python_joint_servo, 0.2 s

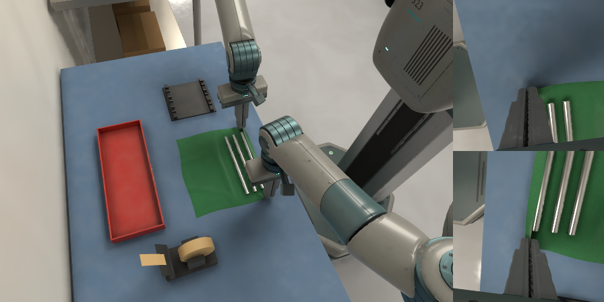R joints 94 28 -111 113 -91 71 -6, 505 -104 27, -7 -1 -100, 100 0 -7, 2. L joints 87 35 -102 114 -94 79 -10, 509 138 27, -8 0 -100, 100 0 -8, 2. Torso joints 673. Base. Camera 757 425 756, -20 -51 -84, -95 30 5
right.servo_j([1.633, 0.496, -1.943, 1.981, -1.588, 1.246, -0.106])
right.gripper.move(0.002)
left.servo_j([1.510, 0.604, -1.780, 1.989, -1.639, 1.387, -0.181])
left.gripper.move(0.002)
torso.move(0.673)
base.move(0.000, 0.000, 0.000)

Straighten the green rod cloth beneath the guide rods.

right.servo_j([1.615, 0.460, -1.896, 1.748, -1.344, 1.344, -0.354])
right.gripper.move(0.001)
left.servo_j([1.509, 0.552, -1.746, 1.761, -1.421, 1.471, -0.384])
left.gripper.move(0.006)
base.move(0.000, 0.000, 0.001)
